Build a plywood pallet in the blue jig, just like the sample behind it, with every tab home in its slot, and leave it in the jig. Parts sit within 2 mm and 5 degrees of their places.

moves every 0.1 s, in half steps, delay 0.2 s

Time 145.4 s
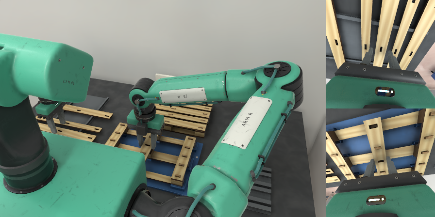C537 R484670422500600501595500469035e566588386 L396676453500600500469500405045e313612411

R501506498
R501512498
R501514498
R501512498
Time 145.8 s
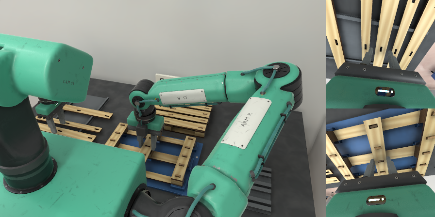C537 R484671422500600501595500469035e566589386 L396676452500600500469500405045e313612411

R501506498
hold
hold
L502514496
L502528494
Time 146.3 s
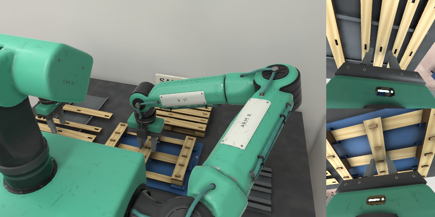C537 R484673422500600501595500469035e566590386 L396676452500600500469500405045e313612412

L502522494
L501510498
L501504498
hold
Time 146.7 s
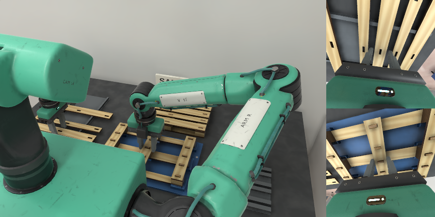C537 R484673422500600501595500469035e566590386 L396680452500600500469500405045e313613412

hold
R501504498500500500510 L501496498500498500460
L503496499500498500460
L503498499500500500460
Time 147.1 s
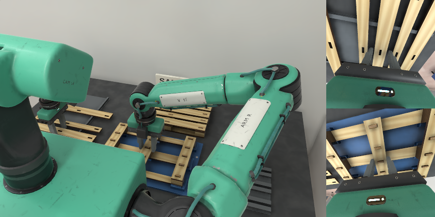C537 R484673422500600501595500469035e566590386 L396681452500600500469500405045e313613412

L501498498500500500490
R502494496 L501494498500500500490
R502474496 L501476498500500500490
R503452499 L502452496
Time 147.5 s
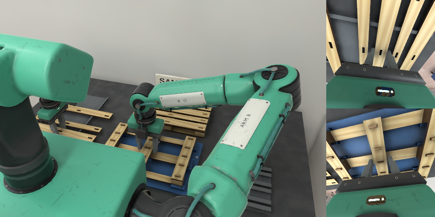C537 R484674422500600501595500469045e565590387 L396681452500600500470500405035e313613412

R509432499e507462483 L505430493
R524426506 L514422493
R552444520 L544438482
R582472532 L577462471e547480548
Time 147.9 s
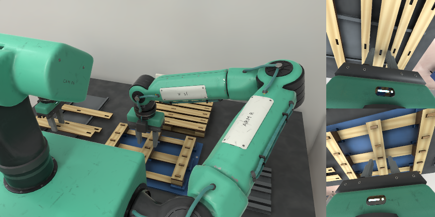C537 R484665422500600501595500469045e566585384 L396672452500600500470500405035e313611411

R599488539 L596484466
R601492540 L599494465
R596492540500498500500e538508466 L598498463500500500500
R596494540e532508470 L599498461
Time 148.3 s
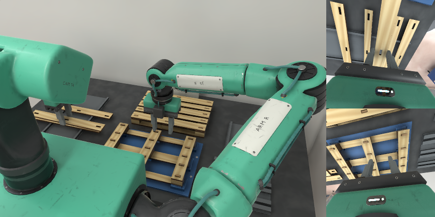C537 R500657428500600501595500469045e575584375 L411663447500600500470500405035e322607420

R599494539 L600498462
R599496539 L600500463
R596494540 L600498463
R596494540 L598498463
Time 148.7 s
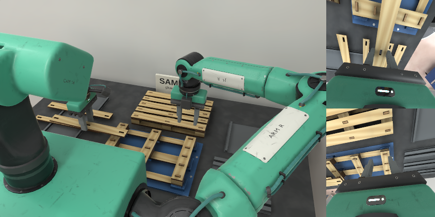C537 R521656437500600500595500470045e583586368 L432663439499600500470500405035e340606432

R596494540 L598498463e603498534
R598494541 L598498463e608496527
R596494540 L598498463e604496521
R590494538 L596500462e607496514
